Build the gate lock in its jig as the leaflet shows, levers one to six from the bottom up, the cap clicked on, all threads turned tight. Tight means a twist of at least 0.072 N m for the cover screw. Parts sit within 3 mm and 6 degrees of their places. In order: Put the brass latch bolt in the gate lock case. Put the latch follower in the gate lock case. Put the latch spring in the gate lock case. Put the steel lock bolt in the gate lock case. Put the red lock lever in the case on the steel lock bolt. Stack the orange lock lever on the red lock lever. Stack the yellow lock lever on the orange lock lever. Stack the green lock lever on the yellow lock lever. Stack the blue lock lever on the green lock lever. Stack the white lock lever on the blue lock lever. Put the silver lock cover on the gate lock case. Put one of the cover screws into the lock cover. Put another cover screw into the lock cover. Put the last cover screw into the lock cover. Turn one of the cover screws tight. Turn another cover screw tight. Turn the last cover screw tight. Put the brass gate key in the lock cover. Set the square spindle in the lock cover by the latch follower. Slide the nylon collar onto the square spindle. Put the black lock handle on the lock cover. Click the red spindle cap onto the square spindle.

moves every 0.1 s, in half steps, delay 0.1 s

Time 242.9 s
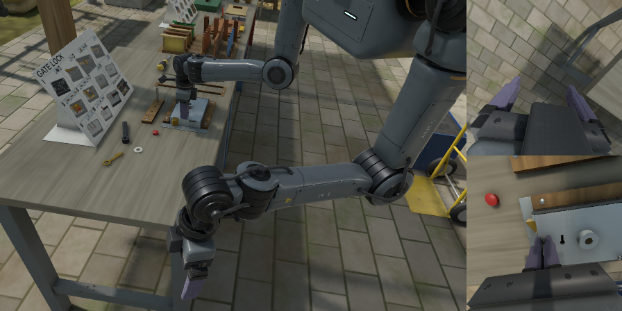C540 R473681520499600500519500598008e550605478 L491648336483598495470500596094e586605367

R499500498502562499500
R499498498500522500500
hold
hold
R499500498500498500511
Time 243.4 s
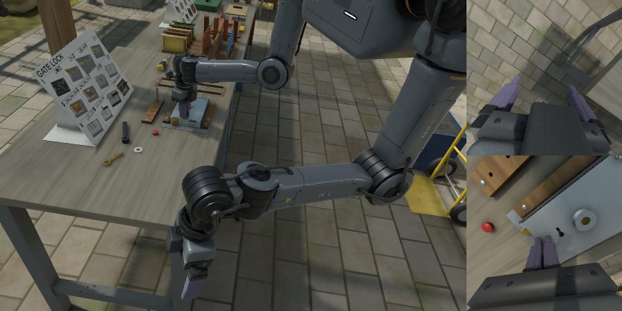C540 R473681520500600500555500584008e545604476 L491648336483598495470500596094e586605367

hold
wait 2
R500500497500500500500
hold
R501500502
hold
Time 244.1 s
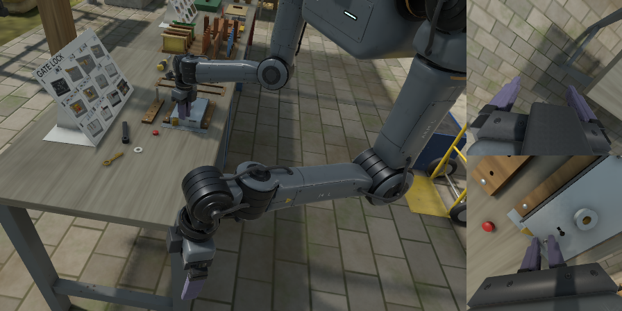C540 R473681519500600500555500584019e545604476 L491648336483598495470500596094e586605367

hold
hold
R500482503500494500500
R498466504500484500500
R498468510500464500500
R499480511500444500500
